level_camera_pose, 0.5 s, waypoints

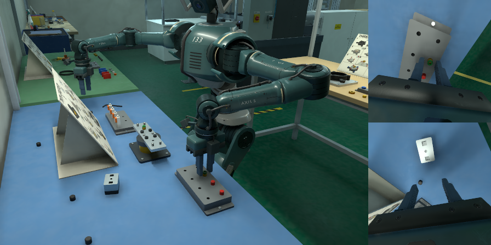R -478 450 1357, 0 100 -1, 9 1 100, 58. L 67 505 755, 0 100 0, 84 0 54, 27. Base. Camera 556, 0 42 91, 100 -1 0
R381612589500600499509501600058 L517626439500600500584500554027 B500500500

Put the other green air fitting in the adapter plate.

L517628439499600500584501554000
